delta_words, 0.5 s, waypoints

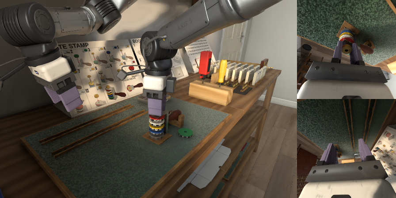R -199 169 413, 19 96 21, -74 0 67, 62. L 27 222 480, 0 100 0, 33 0 94, 24. Base. Camera 1157, 0 37 93, 100 -1 0

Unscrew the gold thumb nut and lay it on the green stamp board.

R right 0 L up 1 ccw 41 close 6
